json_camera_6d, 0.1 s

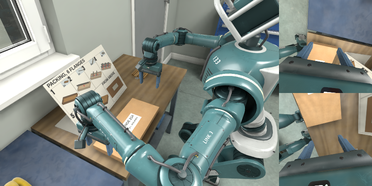R 52 -51 921, 0 78 62, -89 -28 36, 80. L -142 190 627, 0 77 64, -89 -29 35, 80. Base. Camera 679, 0 -78 -63
{"right": {"position": [0.052, -0.051, 0.921], "rotation": [-0.455, 0.555, -0.697, -0.891, -0.283, 0.356], "gripper": 0.080}, "left": {"position": [-0.142, 0.190, 0.627], "rotation": [-0.452, 0.567, -0.689, -0.892, -0.286, 0.350], "gripper": 0.080}, "base": [0.000, 0.000, 0.000]}

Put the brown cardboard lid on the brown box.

{"done": true}
